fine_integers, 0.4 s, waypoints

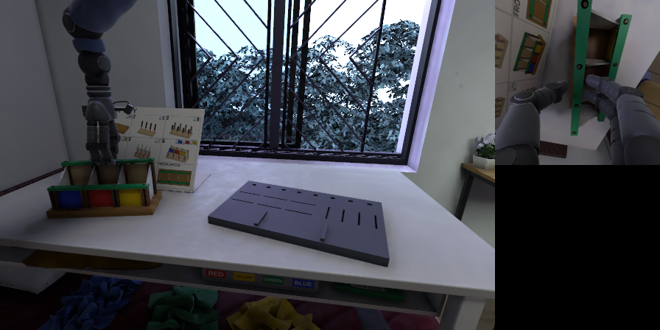R 698 25 142, -2 -1 -100, -89 -45 2, 27, tips 0 -26 177, 15 24 178, -15 24 178. Base. Camera 147 -626 367, 89 34 -31, 36 -93 1
69821,2496,14223,26566,-16381,-204,2734,0,-2574,17685,1517,2431,17826,-1517,2388,17788,0,0,0

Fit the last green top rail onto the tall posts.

70072,499,16382,26885,-16574,170,2803,0,-2587,17682,1517,2441,17827,-1517,2401,17782,2,-3,-4
